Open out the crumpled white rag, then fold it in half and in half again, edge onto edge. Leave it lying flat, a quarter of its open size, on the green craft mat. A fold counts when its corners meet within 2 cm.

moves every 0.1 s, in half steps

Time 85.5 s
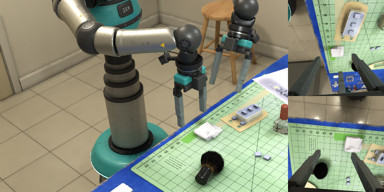C532 R515675505500600500571500570078e452622530 L541674536467586461573497432080e556619627

R461450488 L509454537e519478535
R471460491 L507464528500502500500e511482528
R478474494 L504476520
L502488510
R496496498
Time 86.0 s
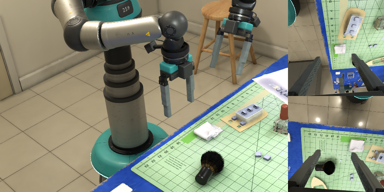C532 R508665503500600500571500570078e446618527 L542666543467586462573497432080e559615634

L500500500
hold
hold
hold
hold
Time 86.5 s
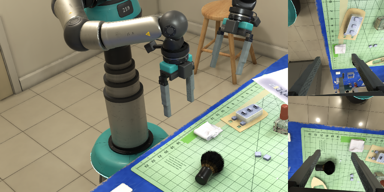C532 R508665502500600500571500570078e446618527 L542665543467586462573498431080e559615634

hold
hold
hold
hold
hold
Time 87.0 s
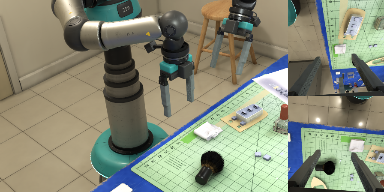C532 R508665502500600500571500570078e446618527 L542665543467586462573498431080e559615634

done
